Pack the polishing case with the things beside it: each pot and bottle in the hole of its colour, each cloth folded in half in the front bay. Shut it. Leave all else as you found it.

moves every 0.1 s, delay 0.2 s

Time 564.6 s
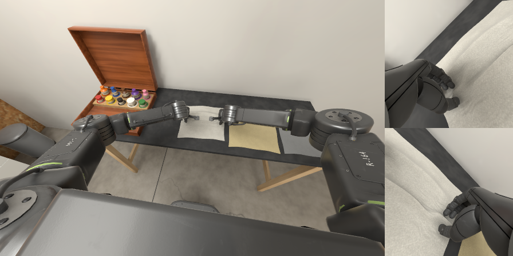C555 R541640360500600501510499600020t513525603i518555605m503560605r489552602l477553592e592564293 L493640365500600501490501401020t513475604i518446605m503439605r489449602l477447592e424583305 E508555

hold
Rt500501500i500499500 Lt500498500i500501500
R500503497500499500500t500505498i500496499m500494499 L499503498500499500500t501493498i500504499m500506499
Rt501508498i500495499 Lt501490498i500505499
R500503498501500500500
R500503497t500504499m500494499 L499502497501500500500t500496499
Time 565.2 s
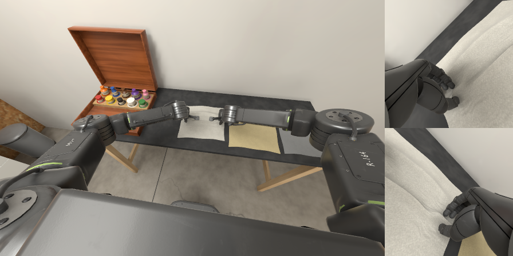C555 R541640360500600501509499600016t513528603i518553604m503560605r489552602l477553592e592564293 L493640365500600501490501400017t513473603i518448604m503439605r489449602l477447592e424583305 E508555

R500503497501500500500t500502499i500498500m500493499r500499500l500499500 L499502497t500498499m500506499r500501500l500501500
Li500502499
Rt500501500r500498500 Lt500498500
Rt500501500i500499500l500499500 L500503498
